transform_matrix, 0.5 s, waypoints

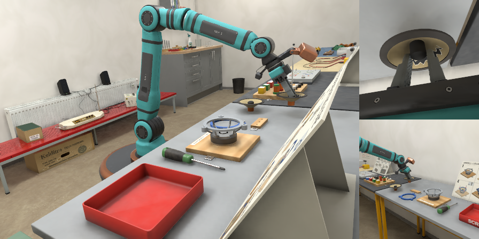R 742 327 88, 48 22 -85, -43 90 0, 26. Camera 1368 -646 346, -80 53 -30, 57 82 -8
matrix: -0.767 -0.429 0.477 0.742 -0.366 0.903 0.224 0.327 -0.527 -0.003 -0.850 0.088; gripper: 0.026

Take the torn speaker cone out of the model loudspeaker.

matrix: -0.761 -0.446 0.472 0.739 -0.377 0.895 0.238 0.352 -0.528 0.003 -0.849 0.068; gripper: 0.021
